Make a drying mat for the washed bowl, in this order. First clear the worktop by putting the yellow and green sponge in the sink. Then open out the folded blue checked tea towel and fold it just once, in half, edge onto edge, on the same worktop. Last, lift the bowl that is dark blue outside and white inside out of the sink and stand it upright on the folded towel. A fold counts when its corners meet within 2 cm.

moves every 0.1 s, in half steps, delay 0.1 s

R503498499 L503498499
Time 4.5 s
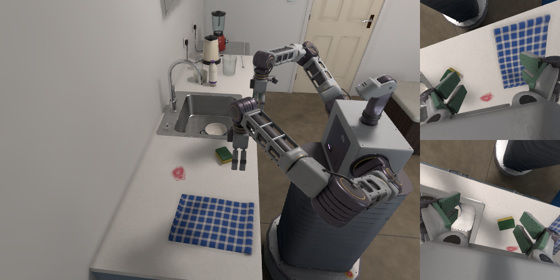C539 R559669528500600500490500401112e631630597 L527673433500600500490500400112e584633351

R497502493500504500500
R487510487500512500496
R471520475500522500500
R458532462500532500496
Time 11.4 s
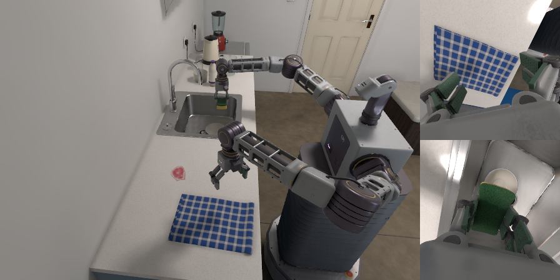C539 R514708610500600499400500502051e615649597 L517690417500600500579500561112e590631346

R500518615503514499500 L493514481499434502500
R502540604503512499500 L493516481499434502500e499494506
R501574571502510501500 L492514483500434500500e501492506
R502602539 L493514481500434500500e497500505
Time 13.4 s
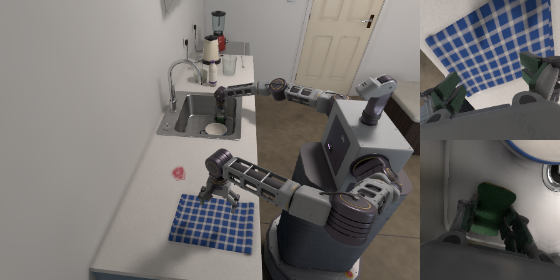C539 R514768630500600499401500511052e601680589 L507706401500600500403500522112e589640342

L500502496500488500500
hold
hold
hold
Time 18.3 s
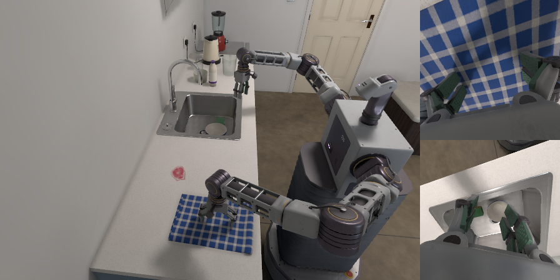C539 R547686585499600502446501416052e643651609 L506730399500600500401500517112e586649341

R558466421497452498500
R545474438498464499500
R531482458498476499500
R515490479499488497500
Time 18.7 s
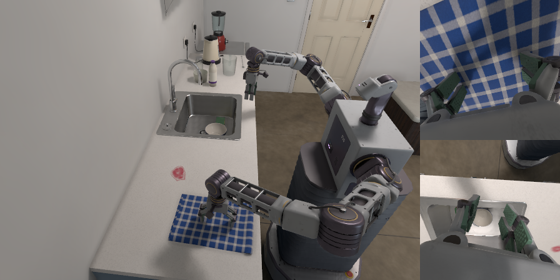C539 R557680572499600501472501404052e646652610 L506730399500600500401500517112e586649341

R507496493499494497497
R504498498498498499500
hold
hold
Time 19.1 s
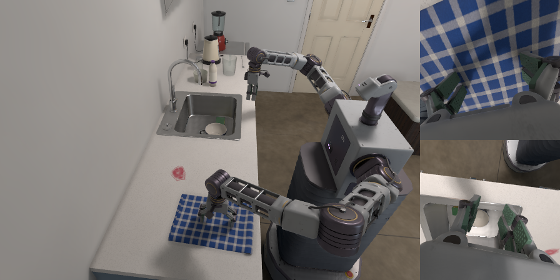C539 R557680572500600501473501404049e646652610 L506730399500600500401500517112e586649341

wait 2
R500498500 L501498498
R499500502
hold
R501498498
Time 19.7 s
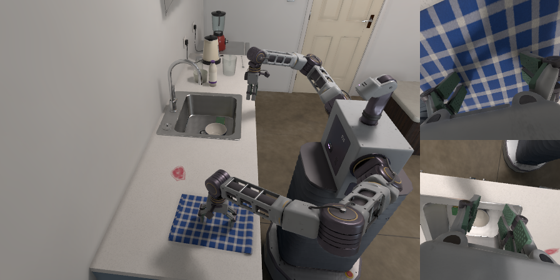C539 R557681572500600501473501404049e646652610 L506730399500600500401500517112e586649341

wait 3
L503498499
L503502499
hold
L501502498
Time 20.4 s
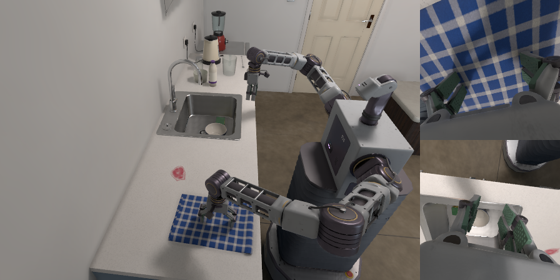C539 R557680572500600501473501404049e646652610 L506731399500600500401500517112e585649341

L501500498
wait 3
L503498499
L503500499
L503502499
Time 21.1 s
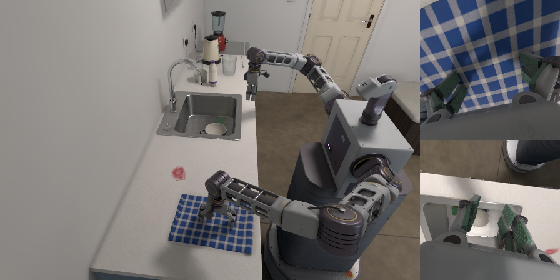C539 R557680572500600501473501404049e646652610 L506731399500600500401500517112e585649341

L501504498
hold
hold
hold
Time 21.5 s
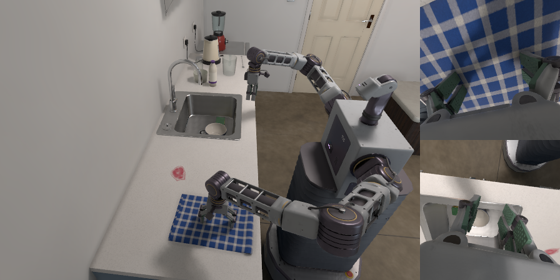C539 R557680572500600501473501404049e646652610 L506731399500600500401500517112e585649341

L502502501
L503502507500504500500
L503502514500510500500
L505502526501518498500
L506502536501524498500
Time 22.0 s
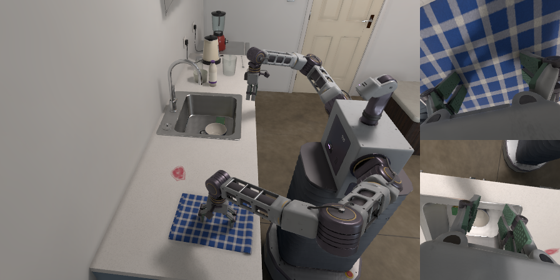C539 R557680572500600501473501404049e646652610 L506731402500600500403500524112e584649342

L507502546500530500500
L507502554500536500500
L508502556500538500500
L508502556501538498500
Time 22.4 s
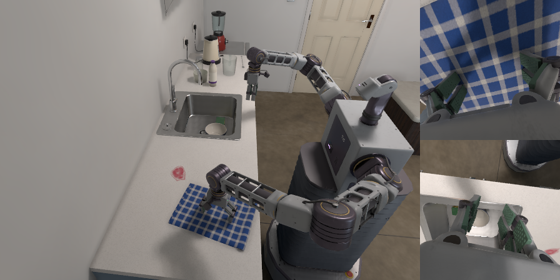C539 R557680572500600501473501404049e646652610 L507731412500600500411500546112e580649347

L508502556501540498500
L508502556500538500500
L508502556500538500500
L508502556501538498500
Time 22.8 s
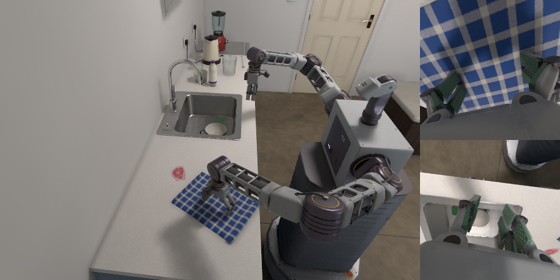C539 R557680572500600501473501404049e646652610 L508731423500600500424500565112e576649353

L508502556501540498500
L508502556500540500500
L509502555500538500500
L510502556500538500500
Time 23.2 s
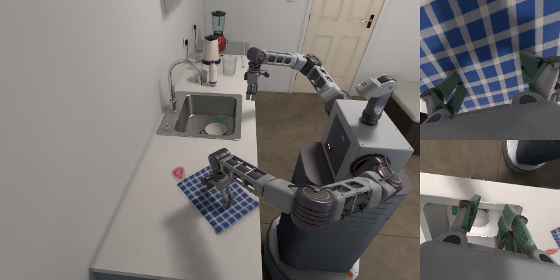C539 R557680572500600501473501404049e646652610 L509731434500600500445500583112e572650360

L512502557501538498500
L515502556501538498500
L518502555500538500500
L524502557500538500500
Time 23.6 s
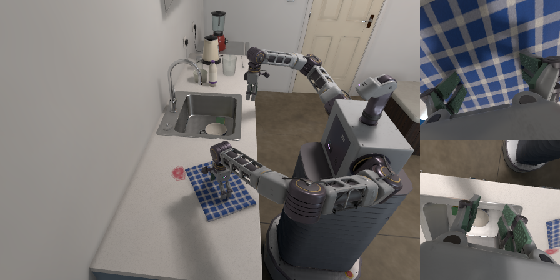C539 R557681572500600501473501404049e646652610 L511731446500600500469500595112e569651367

L531502557500538500500
L536502555500538500500
L539502552500536500500
L537502544501530498500
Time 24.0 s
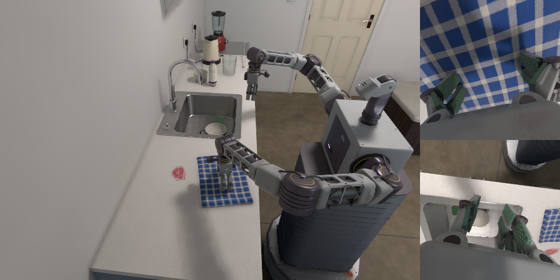C539 R557681572500600501473501404049e646652610 L516731458500600500495500600112e567651373

L531502533501522498500
L522502521500516500500
L514502511
hold
